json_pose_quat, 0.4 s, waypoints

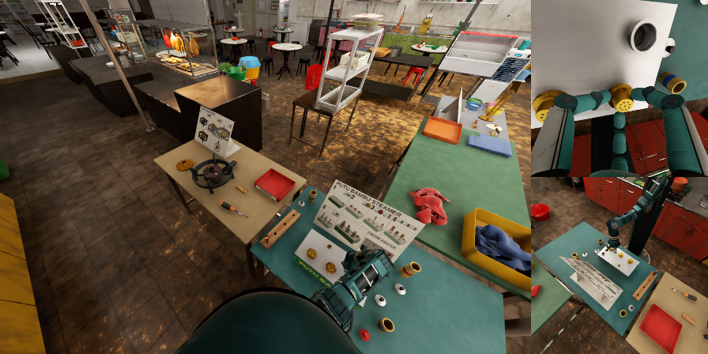R 337 -354 118, -26 -11 -96, -88 -39 28, 36, tips 0 -23 150, 25 14 152, -23 13 152. Base. Camera 111 5 971, 69 4 -72, 6 -100 0
{"arm": {"position": [0.337, -0.354, 0.118], "rotation": [0.119, 0.829, -0.540, -0.080], "gripper": 0.036, "thumb": [0.000, -0.023, 0.150], "index": [0.025, 0.014, 0.152], "middle": [-0.023, 0.013, 0.152]}, "base": [0.000, 0.000, 0.000]}

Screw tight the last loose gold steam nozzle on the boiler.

{"arm": {"position": [0.332, -0.350, 0.118], "rotation": [0.142, 0.984, -0.102, -0.017], "gripper": 0.037, "thumb": [0.000, -0.024, 0.150], "index": [0.025, 0.014, 0.153], "middle": [-0.024, 0.013, 0.152]}}
